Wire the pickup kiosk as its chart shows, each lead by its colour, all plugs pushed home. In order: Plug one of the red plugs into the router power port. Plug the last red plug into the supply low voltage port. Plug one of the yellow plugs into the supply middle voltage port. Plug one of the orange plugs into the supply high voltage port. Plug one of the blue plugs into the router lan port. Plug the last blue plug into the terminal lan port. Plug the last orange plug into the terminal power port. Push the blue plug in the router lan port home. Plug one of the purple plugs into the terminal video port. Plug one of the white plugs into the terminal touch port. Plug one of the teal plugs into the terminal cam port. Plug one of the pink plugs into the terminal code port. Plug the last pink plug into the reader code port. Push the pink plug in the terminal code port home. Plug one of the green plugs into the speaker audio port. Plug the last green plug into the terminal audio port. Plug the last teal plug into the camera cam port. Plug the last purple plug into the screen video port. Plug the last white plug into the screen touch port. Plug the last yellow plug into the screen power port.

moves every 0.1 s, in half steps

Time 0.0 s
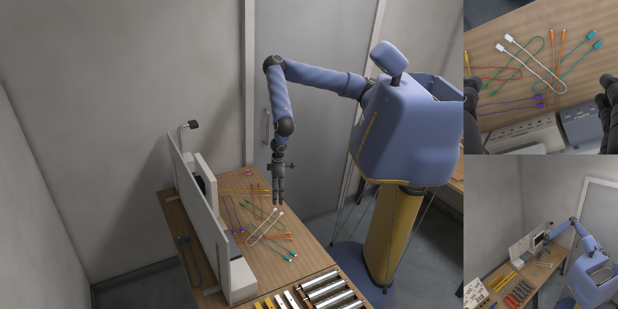C534 R550777576500600499498499400152t500408677i515590678m485590678e555654679

R503498497
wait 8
R500500500t500501500i500499500m500499500
R496506504500504500500t500509500i500491500m500491500
R491512513500512500500t500512500i500488500m500488500
R483522522501522501500t500511499i500489499m500489499
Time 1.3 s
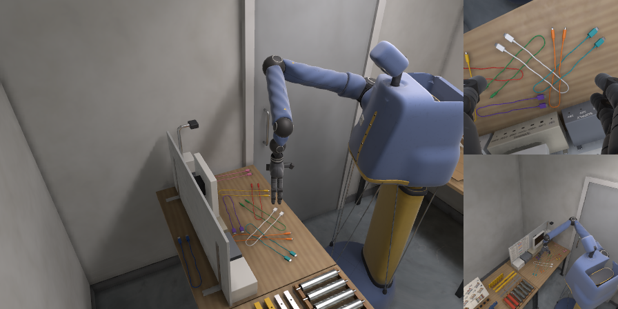C534 R549779577501600499494499400142t500417677i515581679m485581679e555655680

R476532529500532503500t500508499i500490499m500490499
R473536532500540503500t500506500i500489500m500489500
R473534532501544501500t500506500i500488500m500488500
R473532529501546501500t500506500i500488500m500488500e492532523
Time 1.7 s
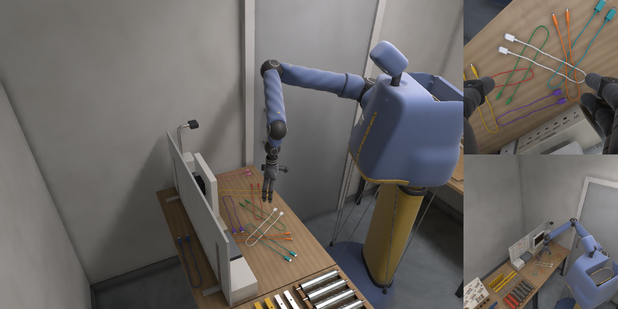C534 R544786583499600500470500404121t500425677i515569678m485569678e552663686

R474532528500546503500t500507500i500488500m500488500
R476532529500546503500t500508500i500488500m500488500e495524523
R474532531501544501500t500509500i500488500m500488500e500500511
R474532531501538501500t500509500i500488497m500488497e500500511
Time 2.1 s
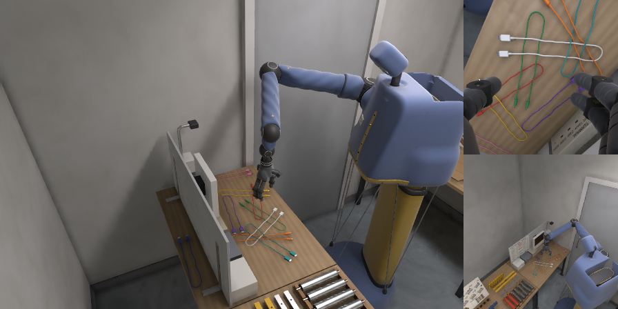C534 R537794591499600501437500423094t500436677i515552678m485552678e552666690

R477530528501530501500t500509500i500488491m500488491e497520519
R483522522501520501500t500510500i500487484m500487484e495526517
R488512513500512500500t500510500i500488486m500488486e498516511
R496506504t500511494i500489492m500489492
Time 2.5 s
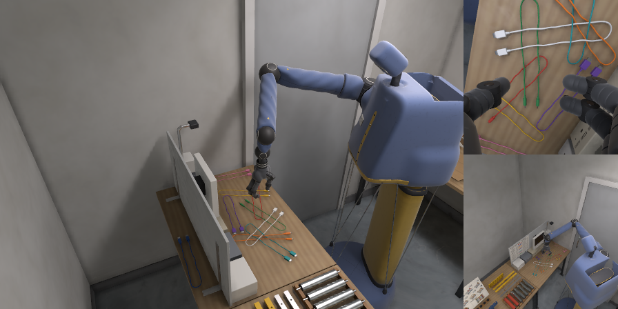C534 R532799596499600502425500434064t500448677i515535663m485535663e551669693

Rt500512488i500490497m500490497
Rt500512484i500489499m500489499
Rt500512488i500488500m500488500
Rt500509494i500495500m500495500
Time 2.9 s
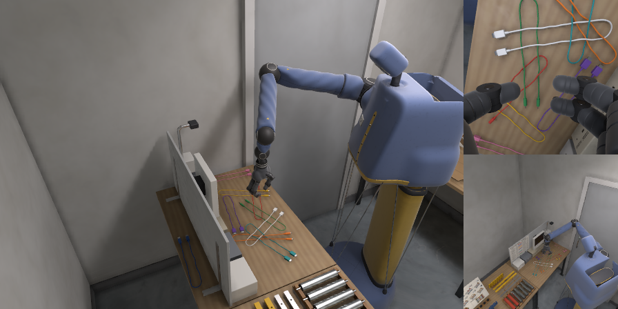C534 R532800596499600501424500435035t500465661i515522660m485522660e551669693

Rt500507498i500495500m500495500
R503496497t500505500
Rt500505500
Rt500508500
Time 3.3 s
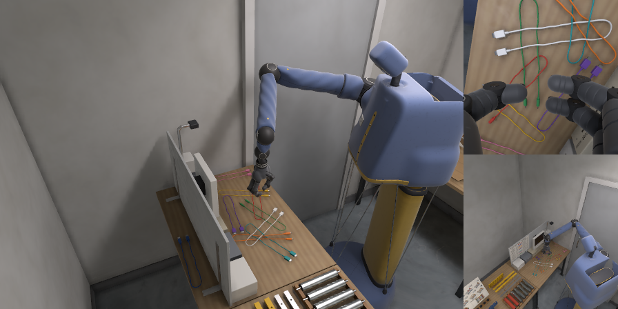C534 R532800596499600501424500435022t500473659i515517660m485517660e551669693

hold
Rt500506500
Rt500501499i500499499m500499499
Rt500503500i500500499m500500499
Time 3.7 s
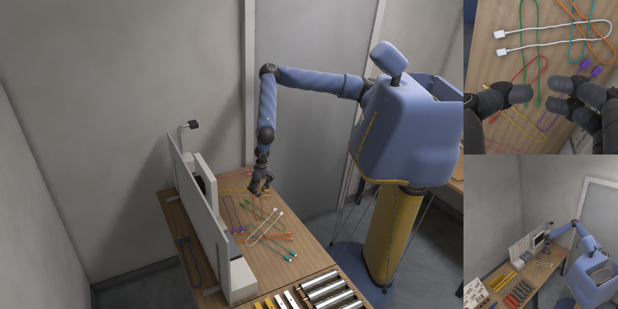C534 R532800596499600501424500435015t500480659i515517660m485517660e551669693

R500498503t500502500i500501500m500501500 B500501501
R500498508501502501500i500501500m500501500 B499502502
R500498511 B499504503
R499496516500502500500 B499505504
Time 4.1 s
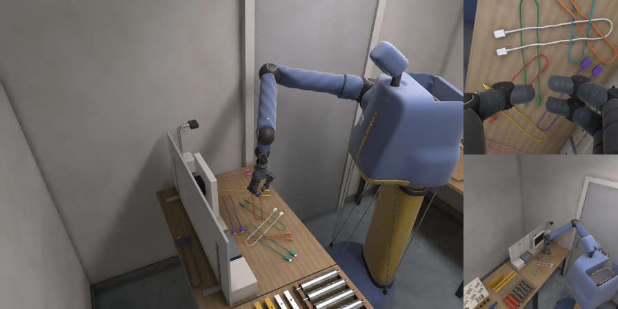C534 R532800597499600502424500435013t500481659i515517660m485517660e551669693

R498496520 B499506504
R498498526500502500500 B498507505
R497498530 B498508507
R496498534500504500500e503500532 B498509508
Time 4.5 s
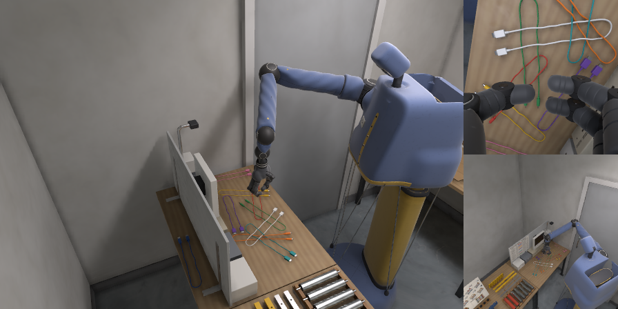C534 R532799597499600502424500435013t500481659i515517660m485517660e551669693

R496498537500504500500e504498534 B498510508
R495498541500504500500e504500539 B497511509
R493498546500504500500e506500544 B497512509
R494498548500504500500 B497513510
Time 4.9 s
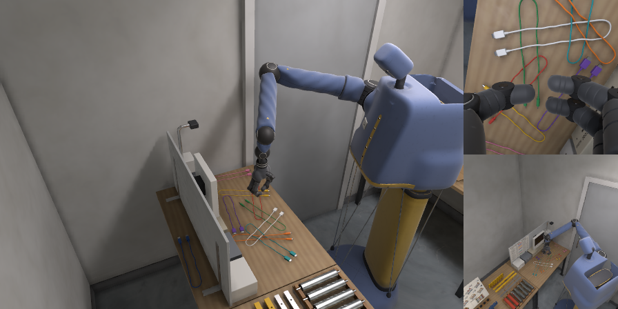C534 R532799597499600501424500435013t500481659i515517660m485517660e552668693

R494498551500504500500 B497513511
R492496553501504501500 B496514512
R490496556501504501500 B496515512
R491498557500506500500e509502552 B496515512
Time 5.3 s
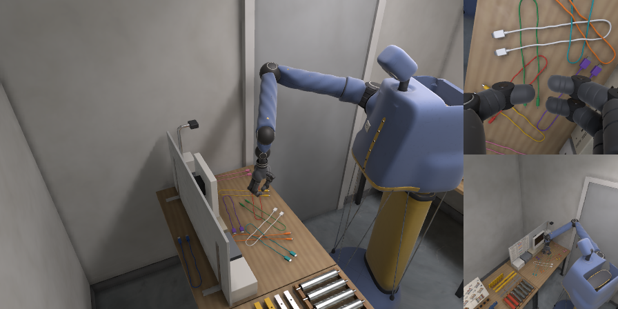C534 R532800597498600501424499435013t500481659i515517660m485517660e553668693

R491498560501506499500e511498553 B496516513
R491498563501506499500e512496552 B496516513
R490498561e512504555 B496516513
R491496563500504500500e514504559 B496517513
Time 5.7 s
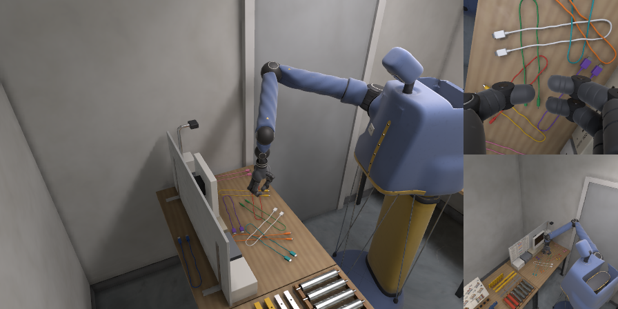C534 R532799597499600501424500435013t500481659i515517660m485517660e554667692

R493498564500506500500e515502560 B496517514
R491498563501506501500 B496517514
R491498563501506501500 B496517513
R490498561500506500500 B496517513
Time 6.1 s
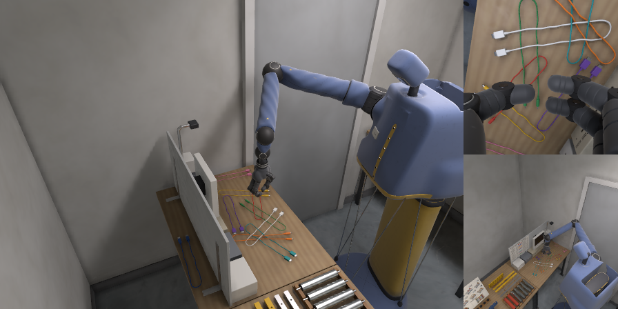C534 R532800596498600502424500435013t500481659i515517660m485517660e556667691

R491496563500506500500e518500557 B496516514
R491496563 B496516513
R490496558500504500500 B496516512
R491498557500506500500 B496515512
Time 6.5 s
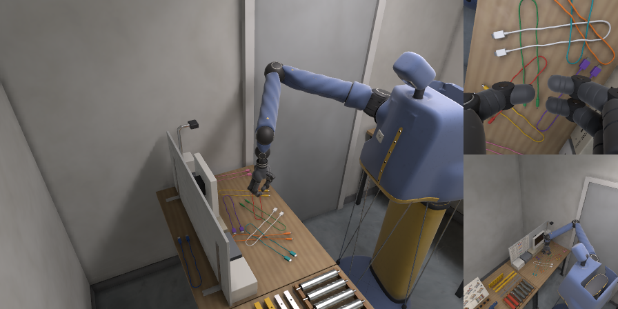C534 R532799596498600501424499435013t500481659i515517660m485517660e559667691

R494498554e516502542 B497515512
R492498553503504500500 B497514512
R492498547501504499500 B497513511
R495498547500504500500 B497513510
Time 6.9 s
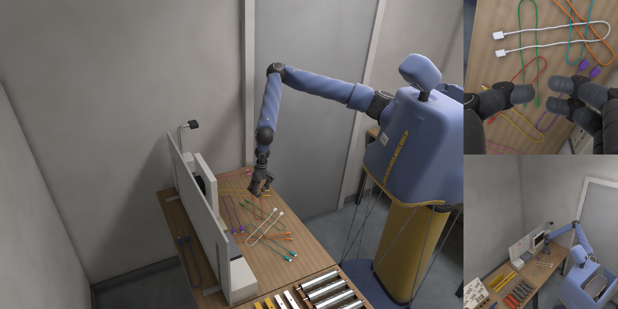C534 R532800596499600502424500434013t500481659i515517660m485517660e562667689

R496496545500504500500 B497512509
R496496540501504501500 B497511509
R494498536501504501500e511502526 B497510508
R496498531e511500526 B498509507
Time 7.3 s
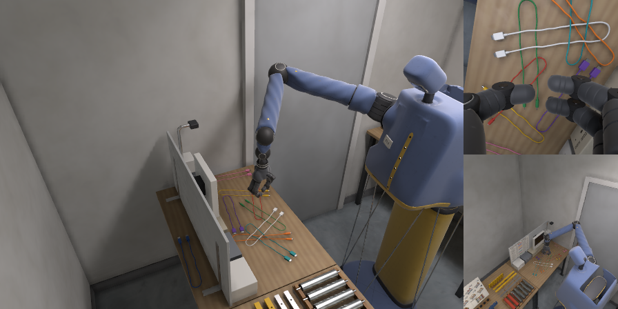C534 R532800596498600502424500435013t500481659i515517660m485517660e564667688

R497496527500502500500e509504522 B498507506
R497496524500502500500e509502522 B499506505
R497498521500502500500 B499506504
R499498516 B499505504
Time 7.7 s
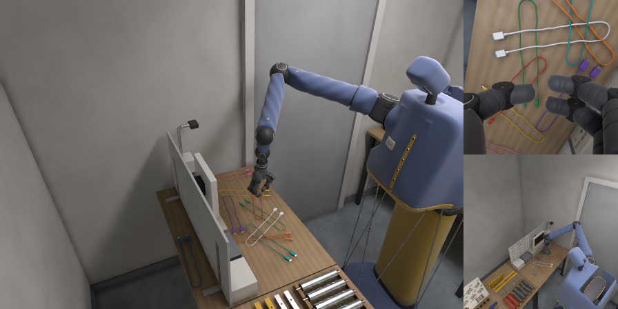C534 R532800596499600501424500435013t500481659i515517660m485517660e566667688

R502498510 B499503503
R502496504
R501496501500502500500
R501498501
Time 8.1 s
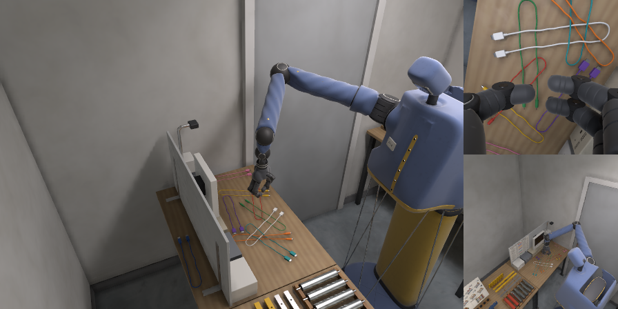C534 R532800595499600501425500434013t500481659i515517660m485517660e566667687

R503498500
hold
hold
R499512501500502500500
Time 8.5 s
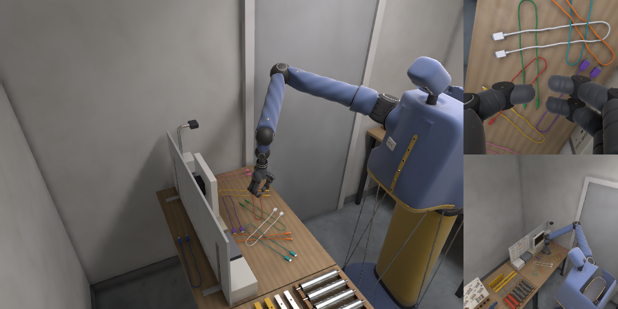C534 R532800596499600501424500435013t500481659i515517660m485517660e566667687

R495530506500506500500
R495540509500522500500
R495540506500540500500
R495538506501550501500e493536499
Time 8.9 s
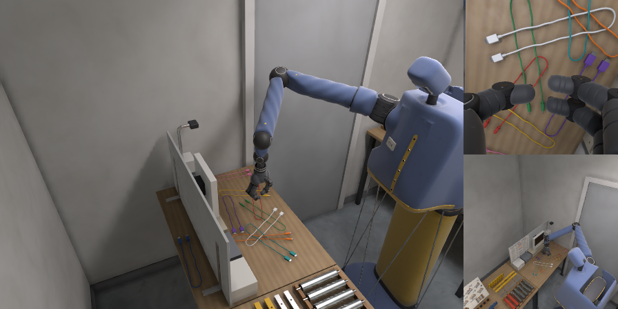C534 R530808597500600502415501448013t500481659i515517660m485517660e565674688

R495534506500552503500e496530502
R496532504499552501500e497530503
R497532506500552500500
R495532506501548501500
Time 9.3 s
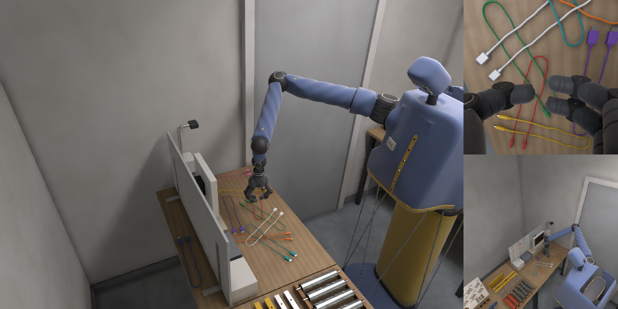C534 R529816599500600502401501485013t500481659i515517660m485517660e564680687

R495532506500542503500
R496526504499530501500
R500516503500518500500
R501506499500508500500
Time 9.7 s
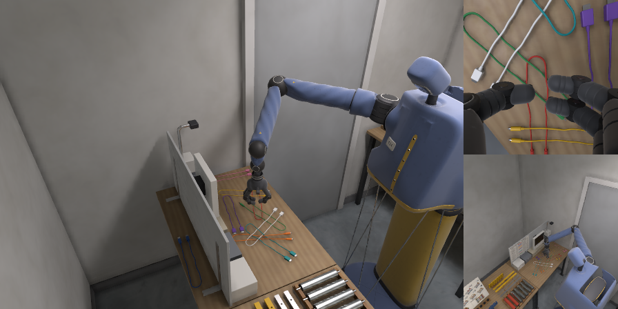C534 R528822600500600502400500508013t500481659i515517660m485517660e564685688

hold
hold
R503496500
hold
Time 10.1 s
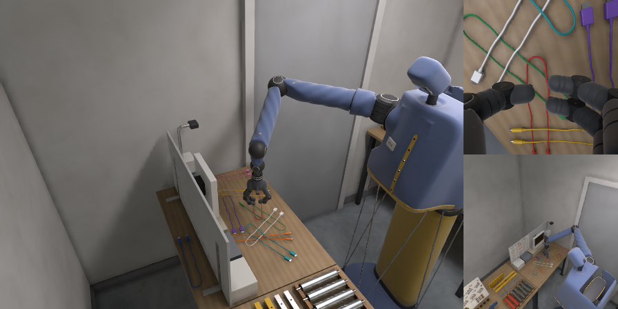C534 R528822600500600502400500509013t500481659i515517660m485517660e564686688

hold
R501508496
R498522496501502501500e497532500
R496540496501504501500e496554496
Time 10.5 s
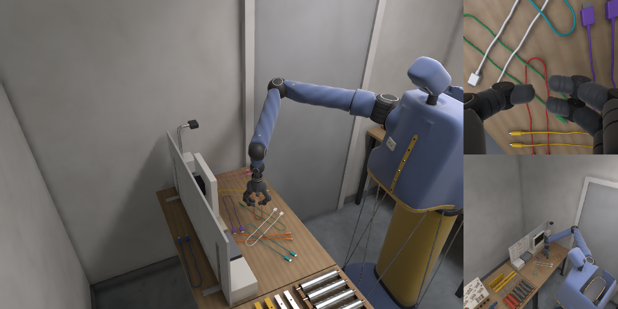C534 R527826600500600503401500510013t500481659i515517660m485517660e563688687

R494556495500506500500
R494564492499506501500
R494564495500506503500
R496558496500506503500e497554489
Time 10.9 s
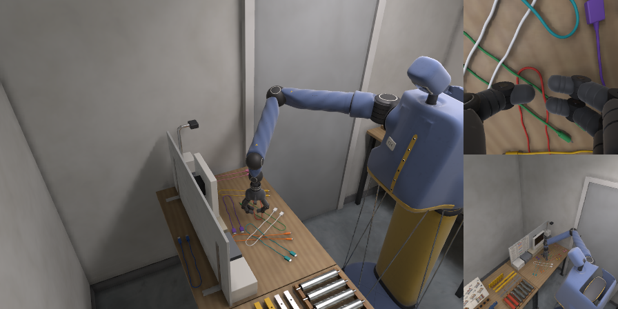C534 R525838599500600503401500514013t500481659i515517660m485517660e562699685

R498552496499504501500e501562496
R501538499e503548500
R501522499e501526499
Re500512497
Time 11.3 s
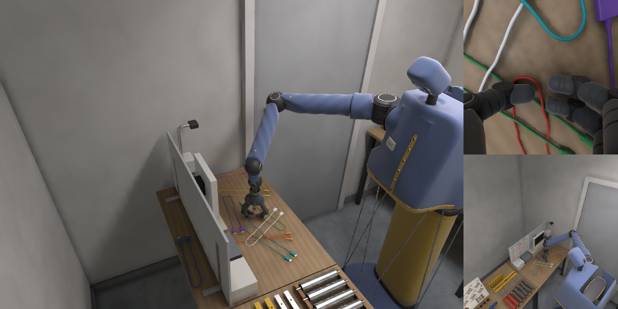C534 R525848599500600502401500516013t500481659i515517660m485517660e562707684

R501500499
hold
hold
hold
hold
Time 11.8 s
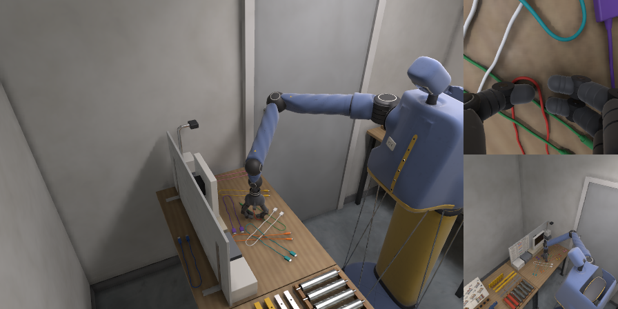C534 R525848599500600502401500516013t500481659i515517660m485517660e562708684

R504494498
hold
hold
hold
R501498499
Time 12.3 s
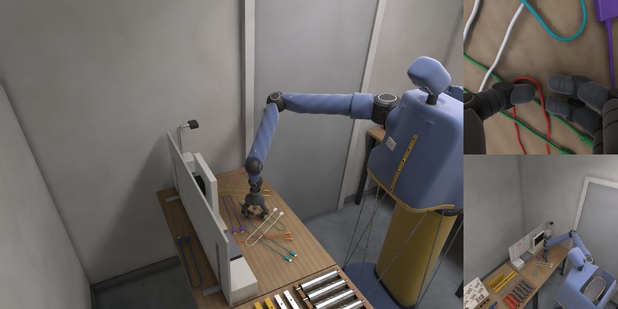C534 R525847599500600502401499516013t500481659i515517660m485517660e562708684

R501502499
R501506499
R501508499
R501508499
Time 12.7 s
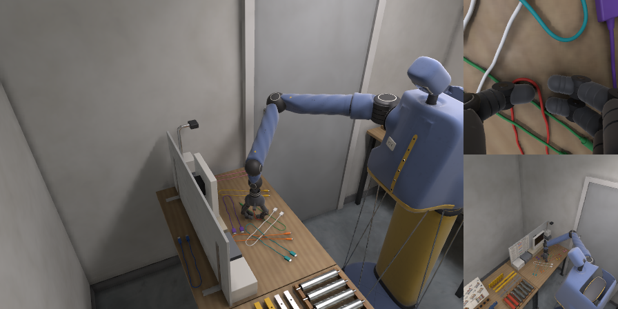C534 R525849599500600502401500516013t500481659i515517660m485517660e562709684

R504506498
R504506498
R501496499
hold
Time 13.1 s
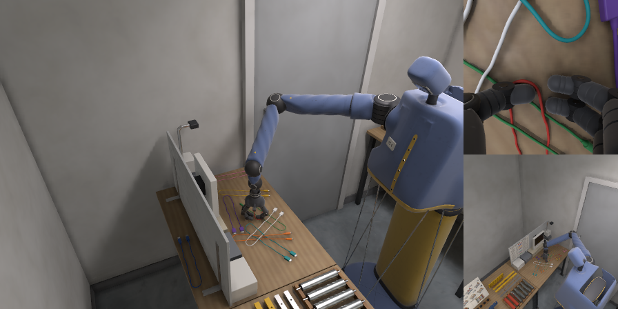C534 R525850599500600502401500516013t500482658i515517660m485517660e562709684

hold
hold
hold
hold
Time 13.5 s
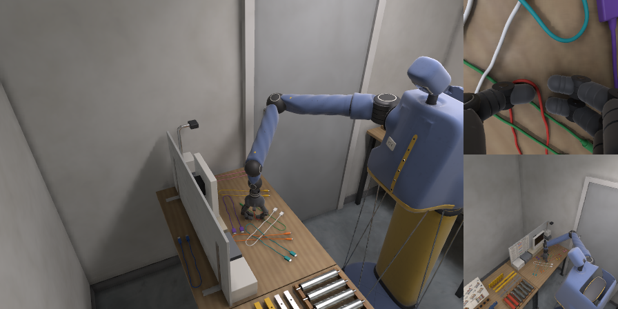C534 R525850599500600502401500516013t500482659i515517660m485517660e562709684

hold
R504498498t500504500i500496500m500496500
R504500498t500505500
Ri500496500m500495500
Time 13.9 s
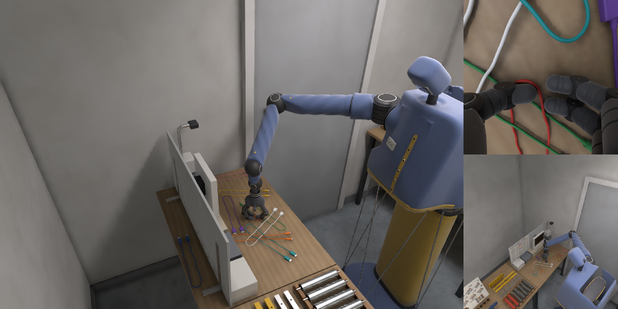C534 R525850599500600502401500516008t500484659i515515660m485515660e562709684

Rt500504500i500496501m500495501
Rt500504500i500496501
Rt500504500i500495500m500495500
Rt500505499i500494499m500494499
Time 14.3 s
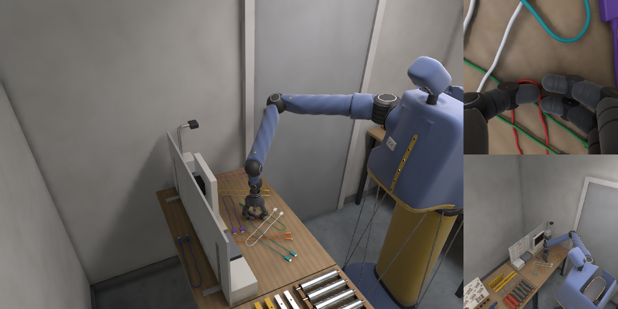C534 R525850598500600502401500516000t500487659i515510660m485510661e562709684

Rt500505499i500495499m500494499
Rt500500499i500495500m500494499
Rt500501499i500499500m500498499
Rt500505497i500498499m500496498
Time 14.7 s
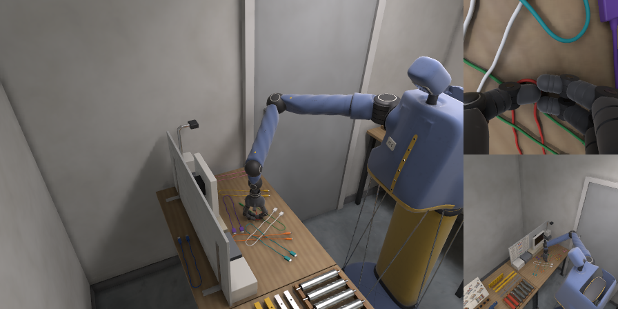C534 R525850599500600502401500516000t500488659i515505660m485506661e562709684

Rt500508495i500497497m500495496
Rt500509495i500496497m500494496
hold
hold
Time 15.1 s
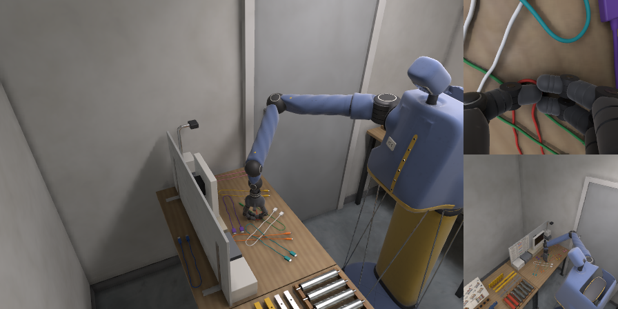C534 R525850599500600502401500516000t500490658i515505659m485506660e562709684

hold
hold
R503490497
R504480493501496501500
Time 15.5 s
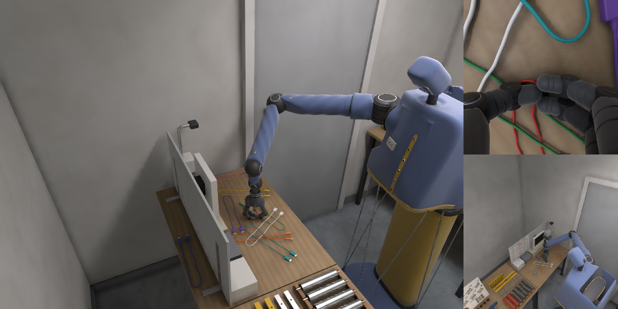C534 R525850599500600502401500516000t500490658i515505659m485506660e562709684

R505472480501492501500
R506470470500490500500
R503474473
R502484483500496500500
